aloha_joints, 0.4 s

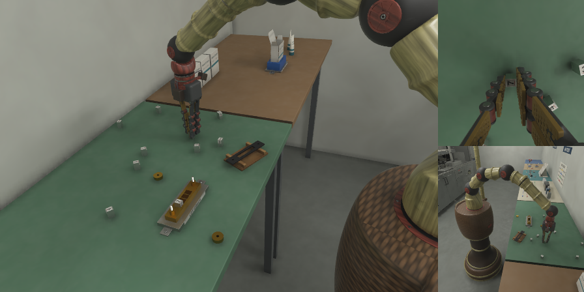R joints 0 48 21 57 1 53 -99, 787 8 39, 0 1 -100, -99 -15 -1, 17. Torso joints 259. Base. Camera 5 574 618, 62 -54 -57, -69 -72 -7
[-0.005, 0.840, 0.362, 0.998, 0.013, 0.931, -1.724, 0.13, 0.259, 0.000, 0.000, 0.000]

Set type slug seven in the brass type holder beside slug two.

[-0.020, 0.769, 0.369, 1.048, 0.012, 0.945, -1.717, 0.10, 0.259, 0.000, 0.000, 0.000]
